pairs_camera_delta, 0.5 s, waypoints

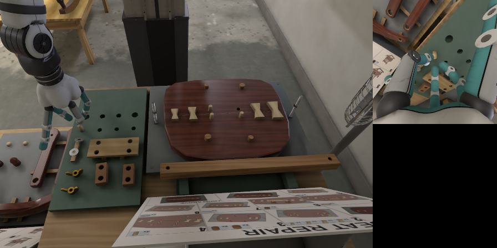R -320 -18 668, 0 61 79, 99 9 -6, 20, tips 0 -18 146, 112 -36 130, 11 15 147, -10 15 146, -109 -35 132. Base. Camera 1435, 1 -61 -79

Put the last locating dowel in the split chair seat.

position x=+1 y=+22 z=+27 rotation rx=-0.1 ry=-0.5 rz=-0.1 grip=-1 thumb thumb_x=+0 thumb_y=+1 thumb_z=+0 index index_x=-1 index_y=+0 index_z=+0 middle middle_x=+0 middle_y=+0 middle_z=+0 ring ring_x=+0 ring_y=+0 ring_z=+0 little little_x=-4 little_y=-1 little_z=-4 | base forward=+0 left=+0 turn_left=+0.0
